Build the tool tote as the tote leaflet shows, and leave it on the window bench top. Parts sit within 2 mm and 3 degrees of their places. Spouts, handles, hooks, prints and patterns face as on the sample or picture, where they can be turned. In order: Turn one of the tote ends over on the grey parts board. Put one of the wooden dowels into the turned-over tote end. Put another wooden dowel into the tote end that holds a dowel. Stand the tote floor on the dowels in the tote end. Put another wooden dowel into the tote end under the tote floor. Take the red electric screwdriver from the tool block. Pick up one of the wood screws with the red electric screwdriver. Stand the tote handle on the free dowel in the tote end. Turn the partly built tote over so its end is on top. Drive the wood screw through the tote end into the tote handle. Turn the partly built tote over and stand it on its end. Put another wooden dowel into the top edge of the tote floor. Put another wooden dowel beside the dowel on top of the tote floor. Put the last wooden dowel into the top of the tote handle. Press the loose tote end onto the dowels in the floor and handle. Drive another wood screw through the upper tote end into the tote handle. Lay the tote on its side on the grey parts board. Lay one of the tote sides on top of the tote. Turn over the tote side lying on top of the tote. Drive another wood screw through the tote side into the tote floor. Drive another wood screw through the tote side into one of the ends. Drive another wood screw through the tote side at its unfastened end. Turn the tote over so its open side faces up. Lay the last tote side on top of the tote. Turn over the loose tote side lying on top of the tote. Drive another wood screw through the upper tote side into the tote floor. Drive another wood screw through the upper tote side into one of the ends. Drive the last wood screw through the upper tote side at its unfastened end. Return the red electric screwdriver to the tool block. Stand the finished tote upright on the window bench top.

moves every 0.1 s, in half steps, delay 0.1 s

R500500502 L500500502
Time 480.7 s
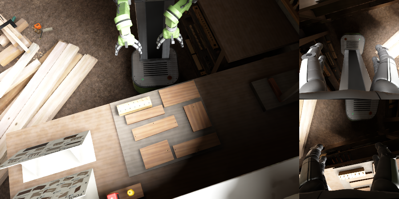C568 R464798448500600500600500505126t518426647i518574647m482574647r482426647e458763519 L528798458500600500400500495126t518574647i518426647m482426647r482574647e560762523

B503499502
B512498507
B524497515
R500502492 B535495522
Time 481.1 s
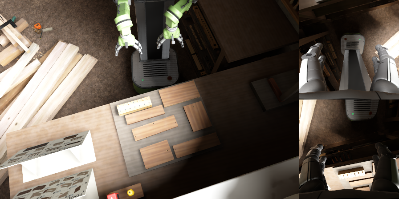C568 R465797445500600499600500506126t518426647i518574647m482574647r482426647e458763517 L528798457500600499400500493126t518574647i518426647m482426647r482574647e560762522

B544494527
B551493531
L500500494 B555493534
B557493535
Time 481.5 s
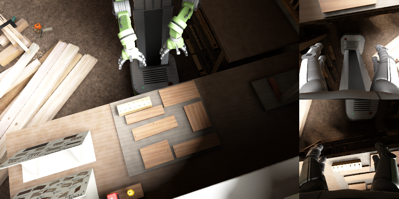C568 R472798421500600500599500515126t518426647i518574647m482574647r482426647e458763495 L533798438500600500401500485126t518574647i518426647m482426647r482574647e559762508

B555493534
B551493532
B545494529
B536495523
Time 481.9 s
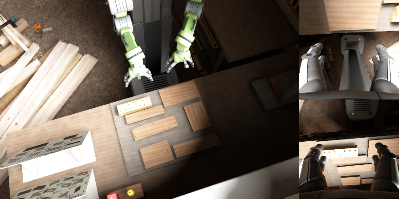C568 R482798395500600500597500524126t518426647i518574647m482574647r482426647e461763467 L542798418500600500403500476126t518574647i518426647m482426647r482574647e560762490

B525496516
B514498508
hold
hold
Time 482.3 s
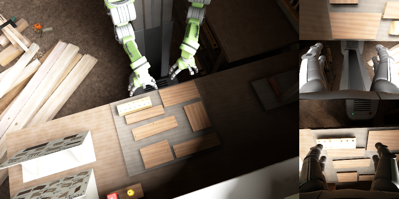C568 R487798384500600501596500528126t518426647i518574647m482574647r482426647e463763453 L546798410500600501404500472126t518574647i518426647m482426647r482574647e562762481

hold
hold
hold
hold
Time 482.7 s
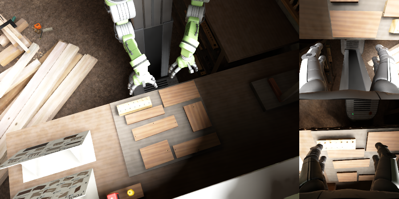C568 R486798386500600500596500528126t518426647i518574647m482574647r482426647e463763453 L545798412500600500404500472126t518574647i518426647m482426647r482574647e562762481

hold
hold
hold
hold
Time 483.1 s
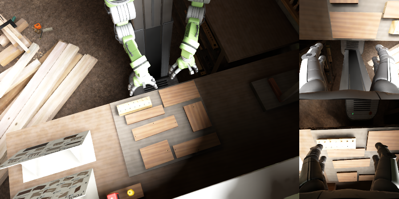C568 R487798385500600500596500528126t518426647i518574647m482574647r482426647e463763453 L545798410500600500404500472126t518574647i518426647m482426647r482574647e562762481

R484498490494496508500 L512504490500498500500
R465496471488492518500 L526510474500494500500e494514478
R437490447481486532500 L547518453500488500500
R415484426475480546500 L567524435500482500500
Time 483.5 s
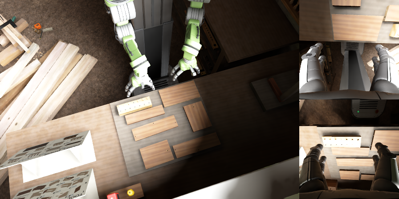C568 R483798383494600496595507531126t518426647i518574647m482574647r482426647e463764453 L548799408500600500405500470126t518574647i518426647m482426647r482574647e561763479

R406472414469474555500 L581526427500478500500
R404462410467472561500 L589528428498474500500
R410444408469472563500 L597524434498470498500
R420428411471472565500e504512488 L603518442498468498500e521502440
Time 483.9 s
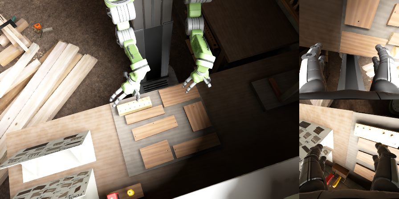C568 R460791362458585470575552541126t518426647i518574647m482574647r482426647e465768449 L566805392499600501412499453126t518574647i518426647m482426647r482574647e561767466

R434414411471470567500 L609510458498464498500e527490450
R447404415471468569500 L612502474498458498500
R465392417473468570500 L614490496498456498500
R481384420475468572500 L614478514498456498500
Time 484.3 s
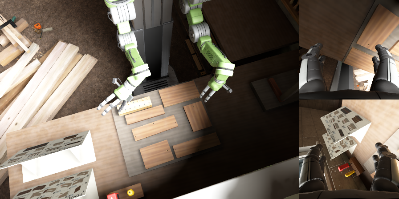C568 R447775345435556448538583541126t518426647i518574647m482574647r482426647e466771445 L587807384499600501425500434126t518574647i518426647m482426647r482574647e566766454

R503384424477466574500 L607470530498460498500
R521384430479466576500 L597464536500464498500
R543388437483466578500 L577466535500472498500
R561394441485466578500 L555474529500482498500
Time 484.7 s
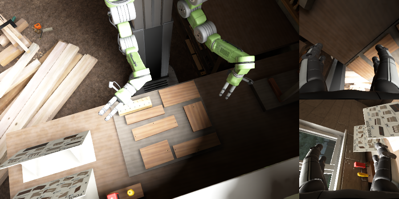C568 R448746326435505425475593528126t518426647i518574647m482574647r482426647e467774441 L612801389499600500450499413126t518574647i518426647m482426647r482574647e573762452

R581408445487466578500 L534484519500490498500
R597422450489466580500 L518490510500494498500
R613438456491464580500 L506494504
R625454462493464580500
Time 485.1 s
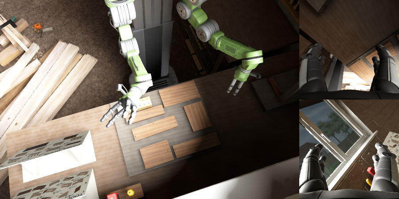C568 R466727314462468413424564510126t518426647i518574647m482574647r482426647e469775437 L618798392500600500457500410126t518574647i518426647m482426647r482574647e576760452

R633474468495466582500
R636494474497466582500e506502480 Le500498498
R638518480499466580500
R636534486501466578500
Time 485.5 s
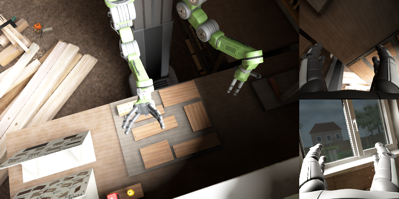C568 R492722307500456410402519491126t518426647i518574647m482574647r482426647e470775433 L618798392500600500457500410126t518574647i518426647m482426647r482574647e576759452

R632552494503468576500
R626566500503468574500
R620582506503466574500
R610594512503466574500
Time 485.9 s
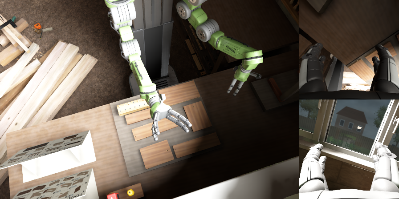C568 R524735305545472415414461467126t518426647i518574647m482574647r482426647e471769430 L618798392500600500457500410126t518574647i518426647m482426647r482574647e576759452

R598606518505466572500 L500500502
R590610524505466570500
R579616531505466570500
R569620537505464570500
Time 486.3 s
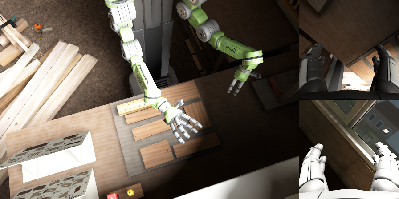C568 R545758309570504429454427450126t518426647i518574647m482574647r482426647e473764426 L618798392500600500457500410126t518574647i518426647m482426647r482574647e576759452

R557624545505462570500
R549624551505460570500 L498498502
R539622557505456570500
R531618563505454570500
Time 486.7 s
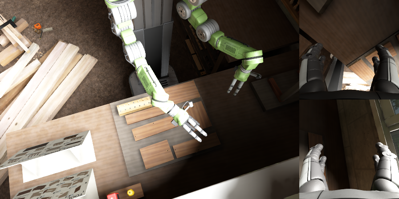C568 R558786319575544450510418443126t518426647i518574647m482574647r482426647e477762421 L618798392500600500457500410126t518574647i518426647m482426647r482574647e576759452

R523612570503450570500
R517608574503446568500
R513596578501444566500
R511586582501440564500
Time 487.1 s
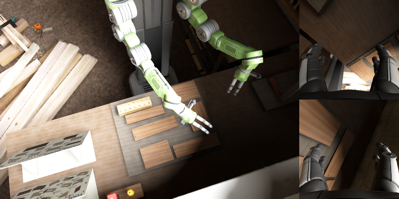C568 R562811334557579477566439457126t518426647i518574647m482574647r482426647e484759415 L618798392500600500457500410126t518574647i518426647m482426647r482574647e576759452

R509572584501436562500
R510562586501434560500
R513548584499432554500
R515536578499434548500
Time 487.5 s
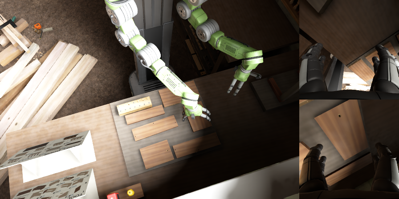C568 R563827352523597496597477497126t518426647i518574647m482574647r482426647e496756412 L618798392500600500457500410126t518574647i518426647m482426647r482574647e576759452

R513524562501448536500
R509512542502466524500
R504504520502484510500
hold
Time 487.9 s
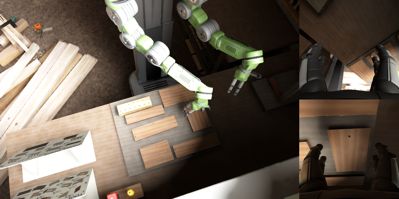C568 R566831363500600500595500531126t518426647i518574647m482574647r482426647e507753412 L619798392500600500457500410126t518574647i518426647m482426647r482574647e576759452

R496500502500500500500
hold
R498498502
hold
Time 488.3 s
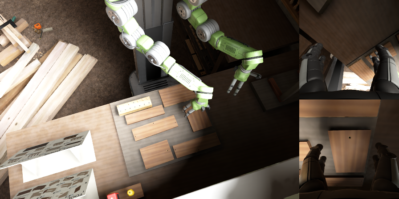C568 R565832364499600500595501531126t518426647i518574647m482574647r482426647e507753412 L618798392500600500457500410126t518574647i518426647m482426647r482574647e576759452

hold
hold
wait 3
R496498502 L496496502
hold
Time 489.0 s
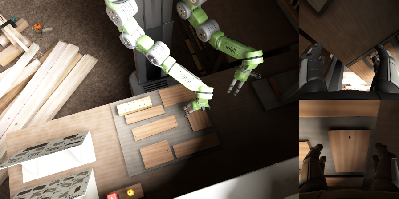C568 R566831364500600500595500531126t518426647i518574647m482574647r482426647e508753412 L618798392500600500457500410126t518574647i518426647m482426647r482574647e576759452

hold
L496498502
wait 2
R498504502
R500512500e502512498
R500520500
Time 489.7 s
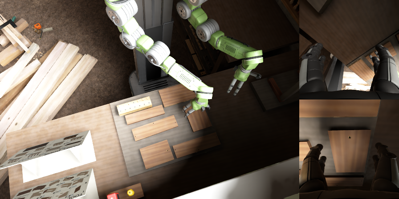C568 R565832364500600500595500531126t518426647i518574647m482574647r482426647e507753412 L618798392500600500457500410126t518574647i518426647m482426647r482574647e576759452

R500526500
R500526500
R498526502
R496520502
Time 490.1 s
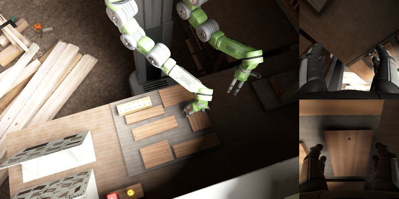C568 R566837363500600500595500531126t518426647i518574647m482574647r482426647e508756411 L618798392500600500457500410126t518574647i518426647m482426647r482574647e576759452

R498512502500502498500
hold
hold
hold
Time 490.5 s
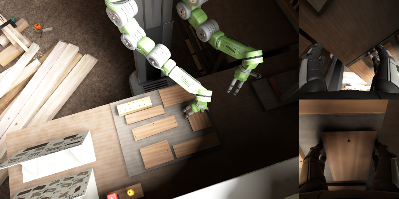C568 R566840363500600500595500530126t518426647i518574647m482574647r482426647e509757411 L618798392500600500457500410126t518574647i518426647m482426647r482574647e576759452

Rt500505500i500495500m500495500r500505500 L516490502502500492500
L542480505504502480500
Rt500505500 L574462503507504464500
Rt500503500i500496500m500496500r500504500 L600446504509504450500
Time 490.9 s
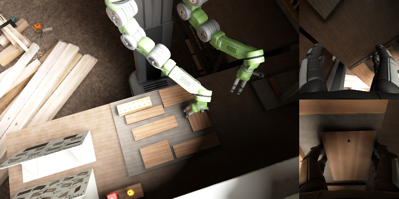C568 R566840363500600500595500530122t518431647i518569647m482569647r482431647e508757411 L625795393509600502456506410126t518574647i518426647m482426647r482574647e577759452

Rt500503500i500496500m500496500r500504500 L614428504511506442500
Rt500503500i500496500m500496500r500504500 L618416504513508438500
Rt500499500i500499500m500499500r500501500 L612404502513508436500
Rt500516504i500474504m500473504r500527504 L604394498513508436500
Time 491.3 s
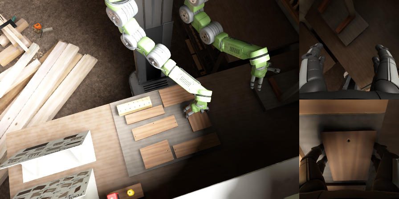C568 R566840363500600500595500530117t518433647i518566647m482567646r482433646e508757411 L650780393548587509459531414126t518574647i518426647m482426647r482574647e580757447

R498488502t500535503i500447499m500447499r500553499 L594386492513510438500
R496478502t500549498i500429489m500429489r500572489e496504502 L586378488513512438500e506498484
R496464500500500492500t500549498e482510508 L576372481515514438500e510500476
R492454500502500482500e466510511 L566368473515516438500
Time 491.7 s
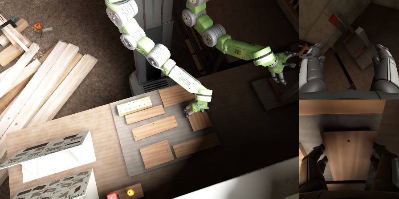C568 R566838363500600500595500530113t518435648i518564647m482564647r482435647e508757412 L669759392577563511470551420126t518574647i518426647m482426647r482574647e582756442

R488452500507500466500e444512515 L553366461517520438500
R482458500511498452500e428522519 L539368447517526436500e504498488
R474462502513498444500e456514509 L523374430519530436500e506506482
R468460503515498440500 L509380416519534438500e510510480
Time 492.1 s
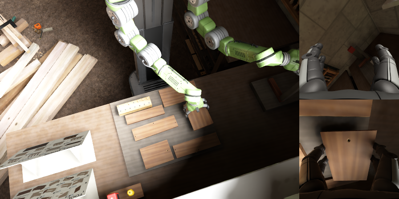C568 R564829363527596506591472530112t518435648i518564647m482564647r482436647e496761416 L683727381598518502488572432126t518574647i518426647m482426647r482574647e585755437

R462458503515500438500 L496396400519540442500
R460456503515500438500 L482416388521544444500
R458450501517498440500 L464436379521550448500
R456450499519498440500 L450460373521554452500
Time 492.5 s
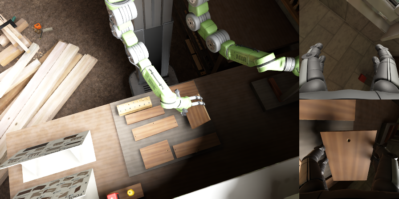C568 R558819364566574516569433525112t518435648i518564647m482564647r482436647e481765421 L682706359595480475503583445126t518574647i518426647m482426647r482574647e587756432

R456450497521498440500 L436484373521556458500
R456452493523498440500 L424506375521556464500
R456450489521498442500e482520474 L414526384521558468500
R460450487521498446500 L406542394520560472500
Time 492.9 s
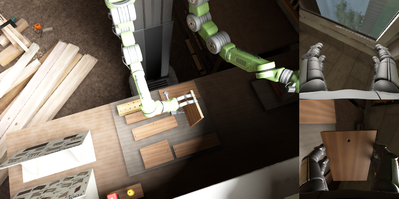C568 R551809364588541524539409515112t518435648i518564647m482564647r482436647e473768421 L670703334574464443508589454126t518574647i518426647m482426647r482574647e587756431

R468456487519498454500 L400556408518560478500
R476464488515500464500 L395566420516560482500
R484474492510500476500 L391578436516560484500
R490484496506500486500 L387584448518560486500
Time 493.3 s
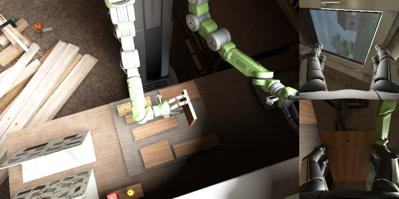C568 R544799360596507528506400503112t518435648i518564647m482564647r482436647e471770415 L649714313538464415506593464126t518574647i518426647m482426647r482574647e586751432

R494492500e500498492 L385592462518558488500e506508490
R498496502500500498500 L384592476516558490500
L384596494516558492500
L384596508516558494500
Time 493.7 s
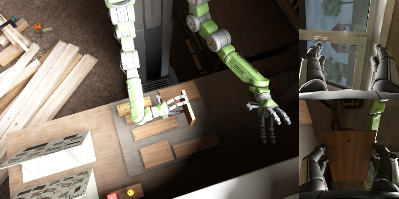C568 R543797360596500528500400500112t518435648i518564647m482564647r482436647e471770414 L621735303493475404500597475126t518574647i518426647m482426647r482574647e586752431

L386598522514558496500
L389596534514558496500
L393596548512558496500
L397594560512558496500
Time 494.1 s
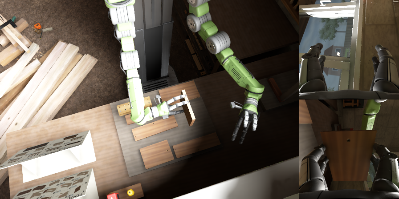C568 R543797360596500528500400500112t518435648i518564647m482564647r482436647e471770414 L597756308455485412495599486126t518574647i518426647m482426647r482574647e587756430

L405592572510556494500
L411590582508556494500
L416590593508556494500
L424588599508554494500
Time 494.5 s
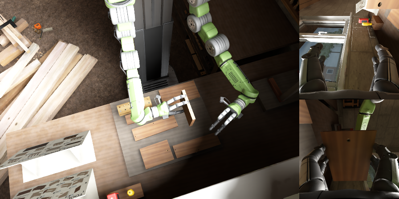C568 R543797360596500528500400500112t518435648i518564647m482564647r482436647e471770414 L579773321427492432495600494126t518574647i518426647m482426647r482574647e587761429

L434586601506550494500
L442578597504546494500
L459560577502538494500
L473538552500526496500
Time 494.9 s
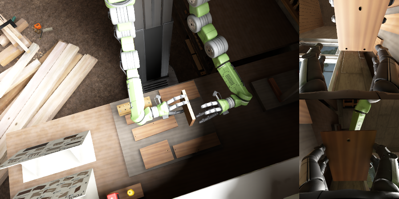C568 R543797360596500528500400500112t518435648i518564647m482564647r482436647e471770414 L564793344407498463498600500126t518574647i518426647m482426647r482574647e586765429

L486518528500514498500
hold
hold
Rt500547498i500430488m500430488r500571488
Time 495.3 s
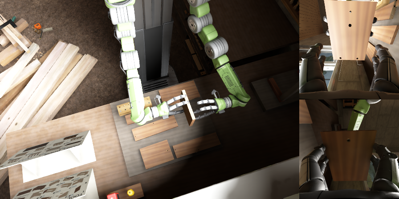C568 R543797360596500528500400500112t518435648i518564647m482564647r482436647e471770414 L561797349404499471500600500126t518574647i518426647m482426647r482574647e587765428

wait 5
R500496502 L500500504
hold
R500498504
hold
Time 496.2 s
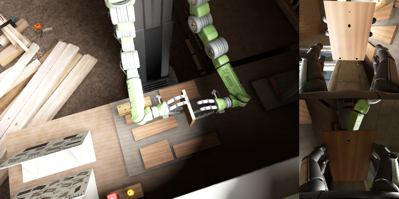C568 R543797360596500528500400500113t518435648i518564647m482564647r482436647e471770414 L561797349404500472500600500126t518574647i518426647m482426647r482574647e587765428

hold
Re502486490 L492498502e500490494
Re502484490 L486498500e496498496
L476498496
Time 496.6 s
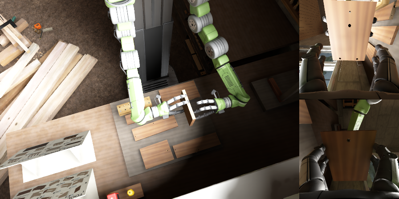C568 R543797360596500528500400500113t518435648i518564647m482564647r482436647e471769414 L561797349404500472500600500126t518574647i518426647m482426647r482574647e587765428

L468498493
L464494491500502500500
L464496491
L472498494
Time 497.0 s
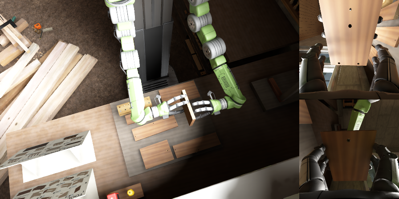C568 R543797360596500528500400500113t518435648i518564647m482564647r482436647e471768413 L555797347404500472500600500126t518574647i518426647m482426647r482574647e584766428

L482498498
hold
L498498502
hold
hold
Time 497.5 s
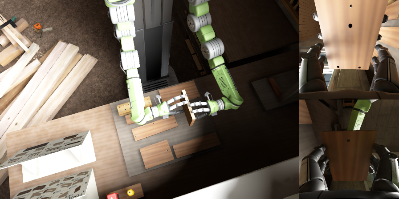C568 R543797360596500528500400500113t518435648i518564647m482564647r482436647e471768413 L551797346404500473500600500126t518574647i518426647m482426647r482574647e582766428

L498498504t500497500i500503500m500503500r500497500
Lt500495500i500505500m500505500r500495500
Lt500495500i500505500m500505500r500495500
Lt500496500i500504500m500504500r500496500
Lt500497500i500505500m500505500r500496500
Lt500497500r500496500
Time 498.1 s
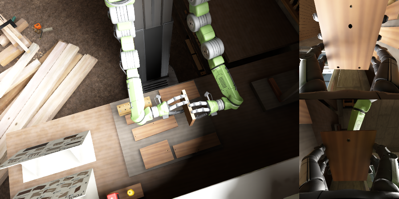C568 R543797360596500528500400500113t518435648i518564647m482564647r482436647e471768413 L551797346404500473500600500119t518568647i518433647m482433647r482567647e582766428

Lt500501500i500501500m500499500r500501500
Lt500485504i500524504m500525504r500475504
Lt500466503i500551499m500552499r500448499
Lt500450498i500571488m500571488r500428488
Li500570488m500570488
